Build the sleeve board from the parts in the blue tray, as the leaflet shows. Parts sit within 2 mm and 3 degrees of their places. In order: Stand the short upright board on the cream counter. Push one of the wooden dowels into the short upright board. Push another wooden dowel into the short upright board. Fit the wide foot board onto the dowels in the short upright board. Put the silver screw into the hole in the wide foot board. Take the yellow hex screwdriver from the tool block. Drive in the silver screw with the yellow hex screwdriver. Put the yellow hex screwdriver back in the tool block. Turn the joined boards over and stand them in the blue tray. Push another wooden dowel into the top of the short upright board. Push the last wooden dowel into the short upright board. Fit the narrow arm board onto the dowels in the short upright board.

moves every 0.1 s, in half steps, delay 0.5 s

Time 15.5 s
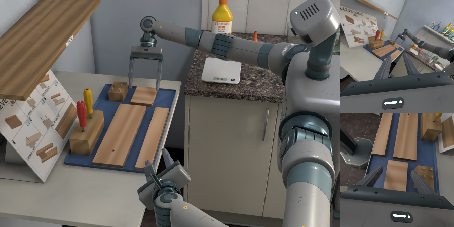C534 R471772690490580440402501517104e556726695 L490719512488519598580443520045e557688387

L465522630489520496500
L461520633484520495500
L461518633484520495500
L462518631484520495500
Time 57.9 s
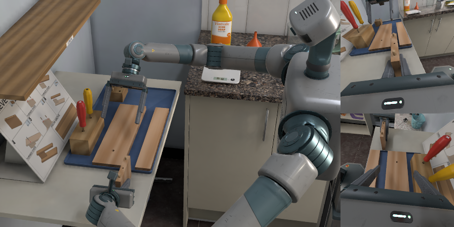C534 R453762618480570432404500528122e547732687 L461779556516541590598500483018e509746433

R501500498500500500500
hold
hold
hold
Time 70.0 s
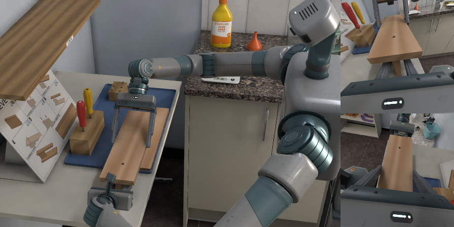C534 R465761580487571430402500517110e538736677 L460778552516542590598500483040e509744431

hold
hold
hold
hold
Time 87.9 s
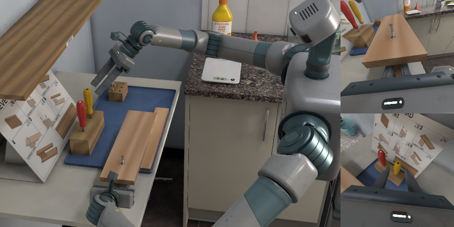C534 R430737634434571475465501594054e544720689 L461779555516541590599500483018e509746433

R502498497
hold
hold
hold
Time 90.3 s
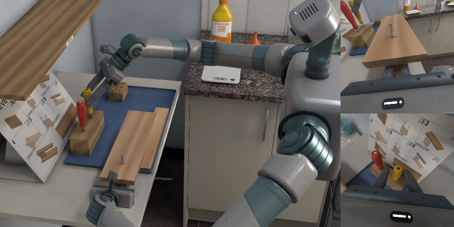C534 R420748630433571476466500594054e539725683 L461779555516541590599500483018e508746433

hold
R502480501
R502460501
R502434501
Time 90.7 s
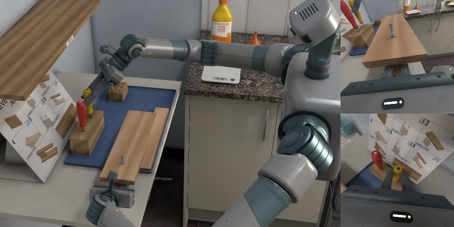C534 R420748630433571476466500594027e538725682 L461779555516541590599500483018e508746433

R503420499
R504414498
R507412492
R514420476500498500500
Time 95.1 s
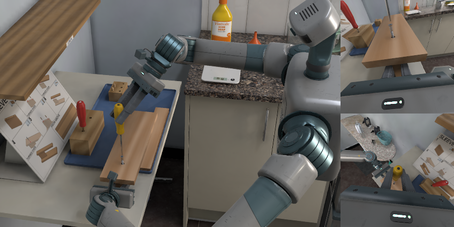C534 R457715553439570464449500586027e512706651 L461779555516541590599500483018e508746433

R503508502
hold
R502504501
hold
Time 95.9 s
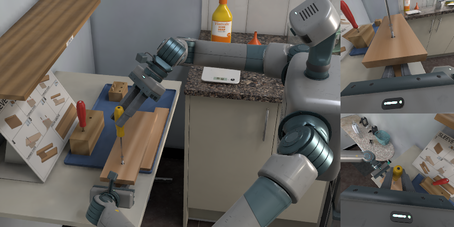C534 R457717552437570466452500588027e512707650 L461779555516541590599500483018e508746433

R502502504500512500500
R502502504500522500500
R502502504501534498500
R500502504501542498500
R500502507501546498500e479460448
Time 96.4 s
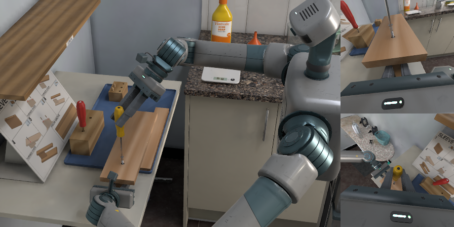C534 R457717552437570466452500588027e512707650 L461779555516541590599500483018e508746433

R500502507500548500500e481446454 Le497496505
R502502508500548500500e483432455 Le495496504
R502502508500548500500e486428450
R502502508500550500500e487432448
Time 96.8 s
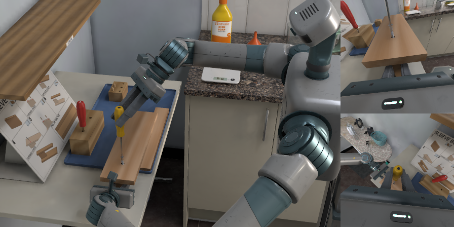C534 R457717553435570470458500591027e511706647 L461779555516541590599500483018e508746433

R502502508500550500500e489430440
R503502506500550500500e491432437
R504502509500550500500e494436436
R505502508500544500500e497442442
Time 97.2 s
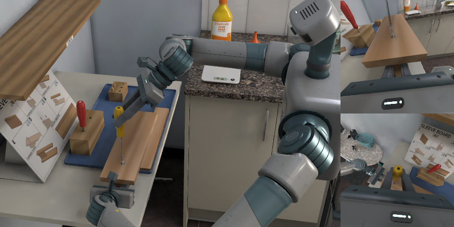C534 R457717553429570490486500599027e508698640 L461779555516541590599500483018e508746433

R503502506500538500500e500448453
R503500506500526500500
hold
hold
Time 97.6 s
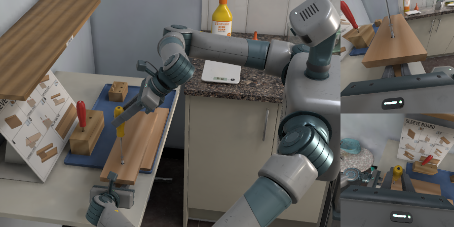C534 R457717554429570510513500599027e506686631 L461779555516541590598500483018e508746433

hold
hold
hold
Re502488497
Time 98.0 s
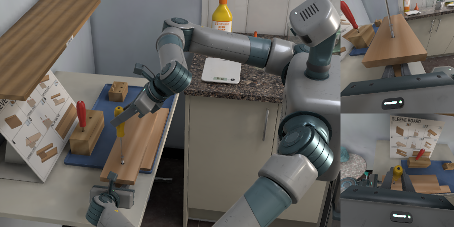C534 R457717555433570525534499594027e506677623 L461779555516541590598500483018e508746433

R503500502500500500533
hold
hold
hold
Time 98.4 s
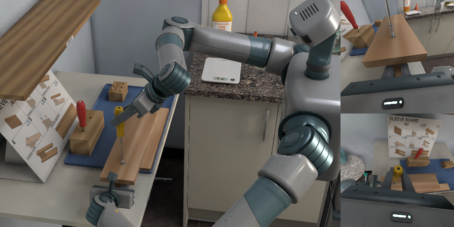C534 R457717555434570526536499593027e506676622 L461779555516541590598500483018e508746433

Re503488499
R502498501497500494500e505478503
R504500500493500484500e509466508
R504500500490500473500e511462509
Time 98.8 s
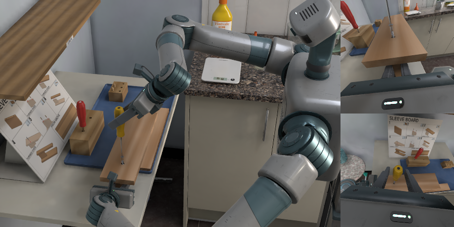C534 R457717555434570526536499593060e506675622 L461779555516541590599500483018e508746433

R507502500485500466500e512464512
R507502500484500460500e512466512
R508502498482500459500e511468509
R508500498482500459500
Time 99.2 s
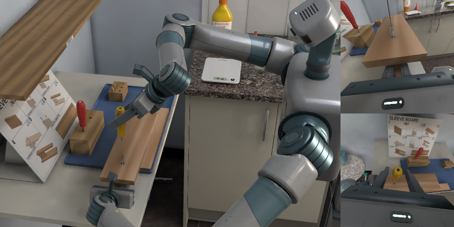C534 R457717555434571526536499593060e507673622 L461779555516541590599500483018e508746433

R509500496482500459500
R509500496483500458500
R509500496483500458500
R510500499483500458500
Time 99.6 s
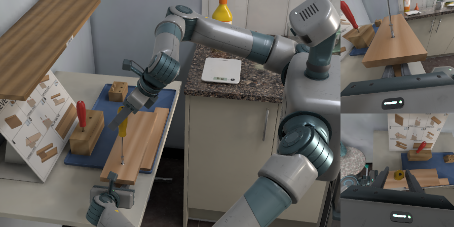C534 R458718555448582521536499593060e509667624 L461779555516541590599500483018e508746433

R510498499482500459500e493512484
R510498499485500466500e497498485
R507496500488500472500e499496483
R505496499492500482500
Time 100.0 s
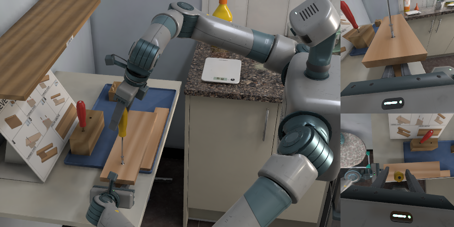C534 R459718554469594513536499593060e509665625 L461779555516541590599500483018e508746433

hold
hold
R503498502
hold
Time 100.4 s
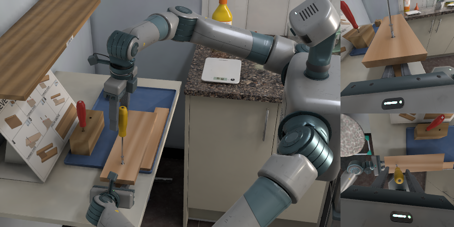C534 R460719554492600504536499593060e508667623 L461779555516541590599500483018e508746433

hold
R503498502500458500500
R503498502500416500500
R503498502500384500500e501496498
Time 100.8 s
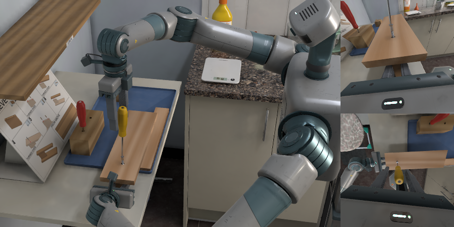C534 R460718553500600501536499593060e508667621 L461779555516541590599500483018e508746433

R502500501500372500500
R502498501500368500500
R503498502499366497500
R503498502499366497500
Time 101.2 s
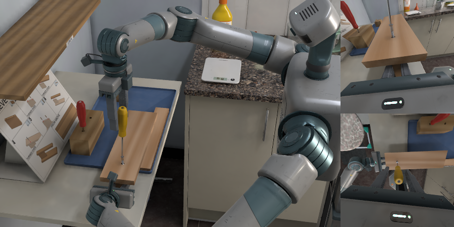C534 R460718554500600501532499595060e508667621 L461779555516541590599500483018e508746433

R503500502501366498500e502492497
R503500502500366500500
R503498502500366500500
R503498502499366497500
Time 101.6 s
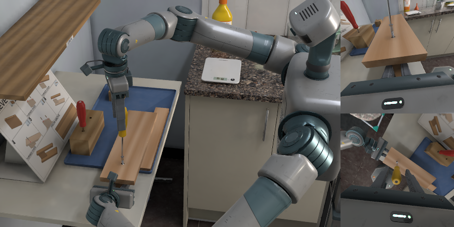C534 R460718553500600501465499593060e508667622 L461779555516541590599500483018e508746433

R502498501501366498500
R502498501501366498500e501498494
R502498501500366500500e504488498
R503498502499366497500
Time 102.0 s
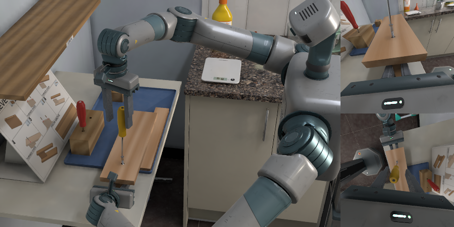C534 R460718553500600501410499543060e508667622 L461779555516541590599500483018e508746433

R502498504499366497500
R503498502501366498500
R503498502500366500500e499500497
R503498502500366500500e502490497
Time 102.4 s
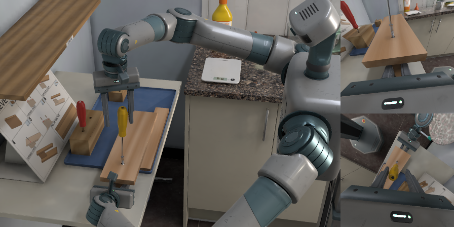C534 R460718553500600501405500469060e508668621 L461779555516541590599500483018e508746433

R502498504500366500500
R503498502501366498500
R503498502501372498500
R502498501501408498500
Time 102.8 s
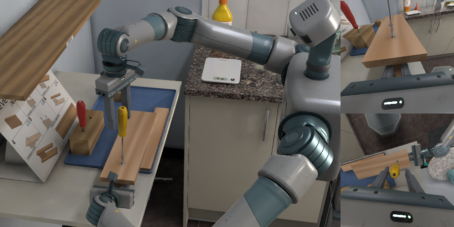C534 R460718554500600501453501412060e508668622 L461779555516541590599500483018e508746433

R502498501500448500500
hold
R503500502500494500460
R503498502500500500460
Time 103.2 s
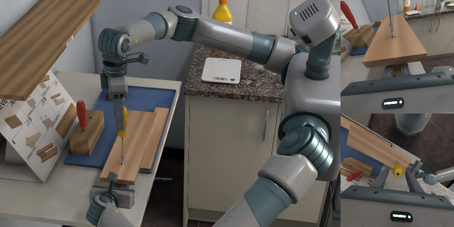C534 R460718554500600501526501404060e508667622 L461779555516541590599500483018e508746433

R503498502500500500460
R503498502500500500472
R503498502500508500500
R503500502500546500500
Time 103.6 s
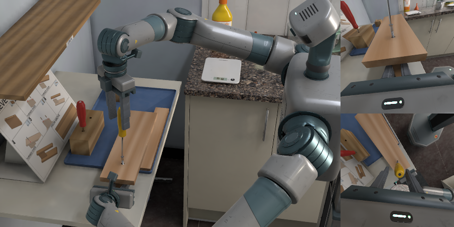C534 R460718553500600501562501422060e508668621 L461779555516541590599500483018e508746433

R503500502499590502500
R503502502499624502500
R502502501499640502500
R502502501499644502500e505482496
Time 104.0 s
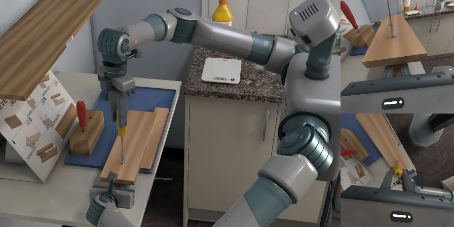C534 R460718553500600501563501422028e508669621 L461779555516541590599500483018e508746433

R502502501499646502500
R502502501499646502500
R502502501498646503500
R502502501498648503500
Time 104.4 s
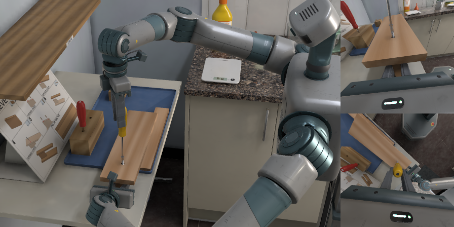C534 R460718554500600501528501404028e508667622 L461779555516541590598500483018e508746433

R503502502499648502500
R502502501499648502500
R502502501501646503500e509476493
R502502501501646503500
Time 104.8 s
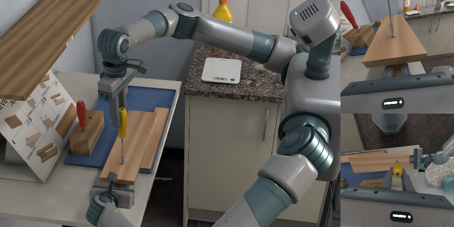C534 R460718553500600502450502414028e509664621 L461779555516540590598500483018e508746433

R502502501501646503500
R502502501501648503500
R502504501501648503500
R502504501501648503500
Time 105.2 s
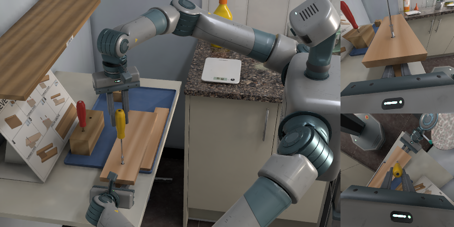C534 R460719554501600501402501479028e510661621 L461779555516541590598500483018e508746433

R503504502501646503500
R503504502501646503500e512472488
R501504503501648503500
R501504503499648502500
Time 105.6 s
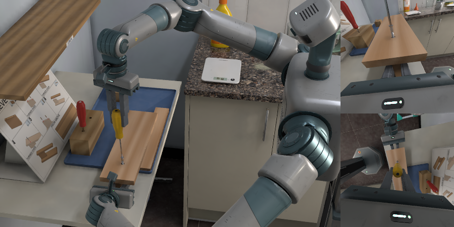C534 R460719553500600501418500557028e512656621 L461779555516540590598500483018e508746433

R501504503499648502500
R501504503499648502500
R503504502501646503500e516466477
R503504502501646503500
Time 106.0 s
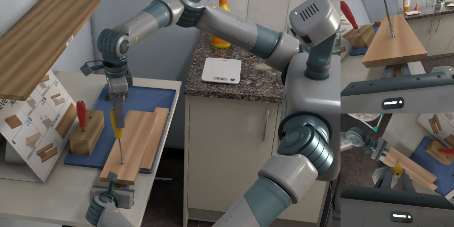C534 R460719553500600501486499599028e514652620 L461779555516540590598500483018e508746433

R503504502501640503500
R502504501499602502500
R501504503500558500500
hold
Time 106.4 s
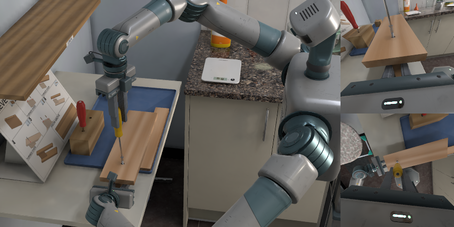C534 R460719553500600501564499577028e516646618 L461779555516540590598500483018e508746433

hold
R503504502
hold
hold
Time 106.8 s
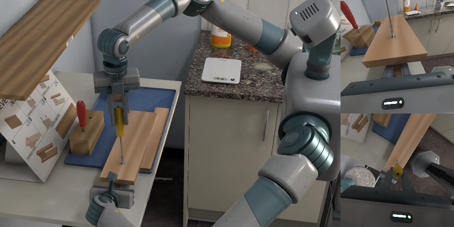C534 R460719553500600501599500512028e519640614 L461779555516540590598500483018e508746433

R503504502500500500528
hold
hold
hold
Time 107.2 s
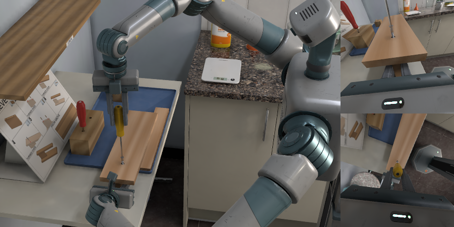C534 R460719553500600501600500502028e519640614 L461779555516540590598500483018e508746433

R503496502500476500500
R503496502500434500500
R502498504500396500500
R501498503500374500500
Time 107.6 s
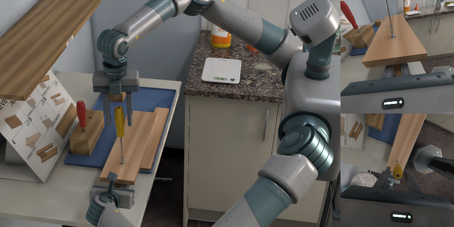C534 R460720553500600501600500502056e519640614 L461779555516540590599500483018e508746433

R502498504500366500500
R502498501498362499500
R503498502501362498500
R502498501501362498500e484534507
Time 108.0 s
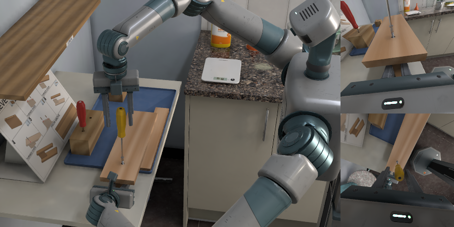C534 R460720553500600501599500514056e519641614 L461779555516541590599500483018e508746433

R503498502501362498500
R503498502499362497500
R503498502499362497500
R501498503498362499500
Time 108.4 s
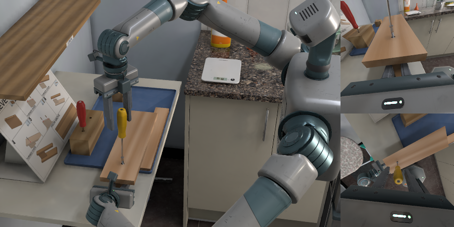C534 R460719554500600501564499577056e516646618 L461779555516541590599500483018e508746433

R502498501500362500500
R503498502500362500500
R503500502501360498500
R503498502501360498500
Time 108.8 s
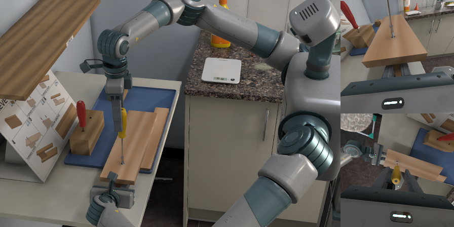C534 R460719553500600501491499600056e514651620 L461779555516541590599500483018e508746433

R503498502499362497500e490524497
R502498501499362497500
R503498502499362497500
R503498502500362500500
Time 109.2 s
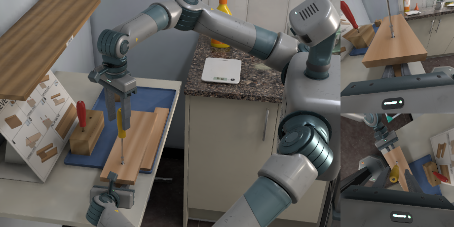C534 R460719553500600501423499564056e512657621 L461779555516540590599500483018e508746433

R503498502500362500500
R503498502500362500500
R503498502501384498500
R502498501500426500500
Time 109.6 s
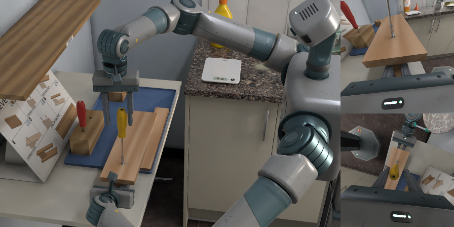C534 R460719554500600501400500491056e510660622 L461779555516540590599500483018e508746433

hold
R503498502500488500500
R503498502500496500460
R503498502500500500460
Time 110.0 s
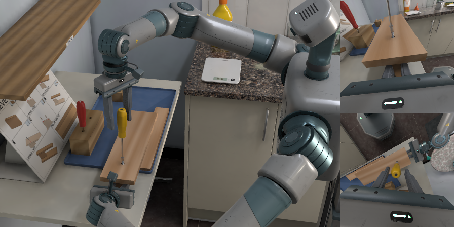C534 R460719554500600501436501423056e509664622 L461779555516540590599500483018e508746433

R502500501500500500460
R502500501500500500490
R503500502500526500490
R503502502500570500490
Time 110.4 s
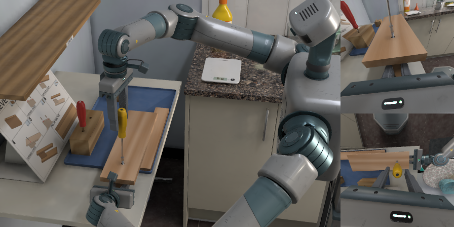C534 R460719554500600501464501407056e509666622 L461779555516540590599500483018e508746433

R503502502499610502500
R503502502499634502500e505482496
R503502502499642502500
R502502501499646502500
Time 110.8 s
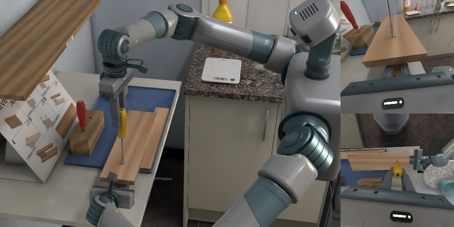C534 R460719554500600501465501406027e509666622 L461779555516540590599500483018e508746433

R502502501499646502500
R502504501499646502500
R502504501499646502500
R502504501499648502500e510474494
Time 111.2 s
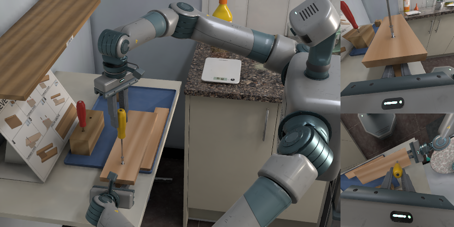C534 R460719554500600501425501434027e509664622 L461779555516540590598500483018e508746433

R502504501501648503500
R503504499501648503500
R503504499501646503500
R502504501501646503500
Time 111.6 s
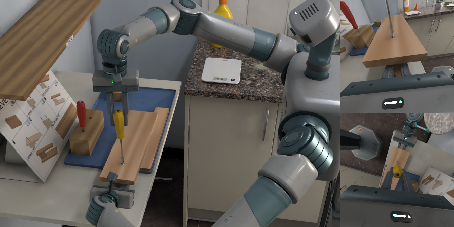C534 R460719554500600501400500509027e510660621 L461779555516540590598500482018e508746433

R502504501499646502500
R502504501499648502500
R502504501501648503500
R502504501501648503500
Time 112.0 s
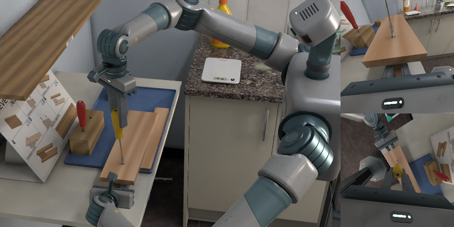C534 R460719554501600501439499579027e512655620 L461779555516540590598500482018e508746433

R502504501501646503500e515468479
R501504503500646504500
R501504503501646503500
R501504503501648503500
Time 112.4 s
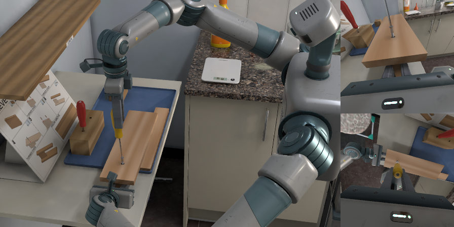C534 R460719554501600501516499599027e514650619 L461779555516541590598500482018e508746433

R501504503501624503500
R501504503501580503500
hold
hold
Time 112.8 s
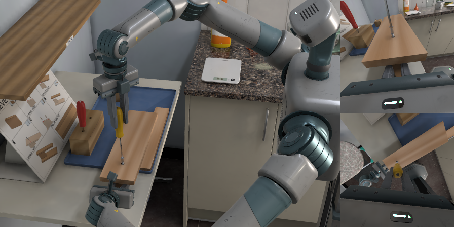C534 R460719553501600501577499564027e517645616 L461779555516541590598500482018e508746433

hold
hold
R502504504499502502529
hold
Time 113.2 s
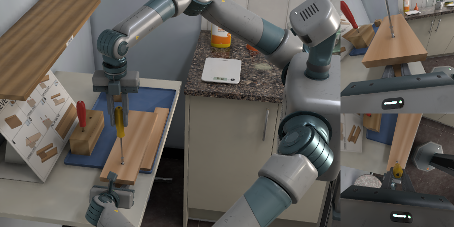C534 R460720553500600501599500490027e519640613 L461779555516541590598500482018e508746433

hold
hold
R502498501500498500500
R502498501500468500500
